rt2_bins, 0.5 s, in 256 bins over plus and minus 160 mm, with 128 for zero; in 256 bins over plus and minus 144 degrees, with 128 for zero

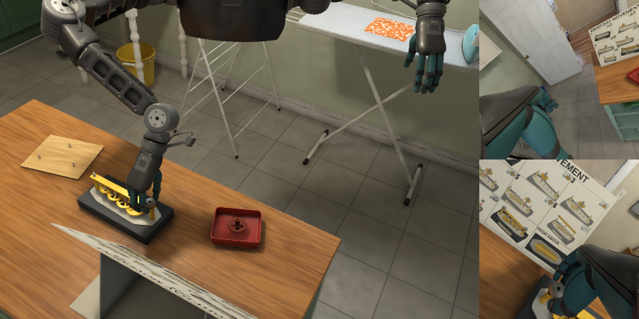R 601 -182 103, 0 0 -100, 90 -44 0, 31, tips 15 24 125, 24 70 125, 6 70 125, -10 41 66. L 381 467 377, 0 0 -100, -100 0 0, 96, tips 15 12 123, 21 -106 124, 4 -106 125, -13 -107 122. Base. Camera 1291 45 906, -73 0 -68, -3 100 3

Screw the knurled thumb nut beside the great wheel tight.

0 127 127 128 128 128 170 205 128 134 128 128 125 128 128 123 128 128 128 128 128 128 128 128 128 128 0 128 128 128 128 128 128 128 128 128 128 128 128 128 128 128
